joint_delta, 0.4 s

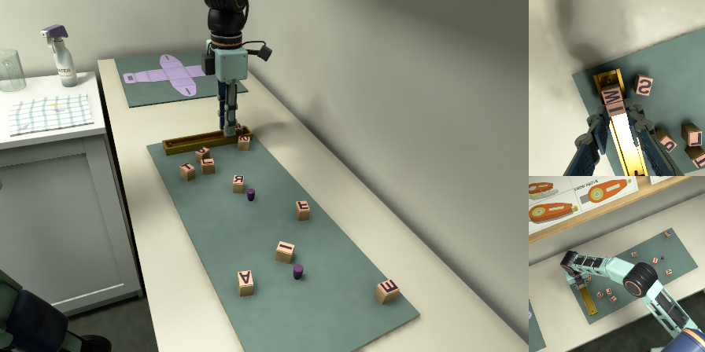R joints -35 54 18 74 -18 55 40, 456 433 52, 0 -1 -100, 29 -96 1, 25. Torso joints 388. Base. Camera 432 -331 476, 12 79 -60, 99 -12 5

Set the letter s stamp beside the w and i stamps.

R500504501493502508498512 B500500500
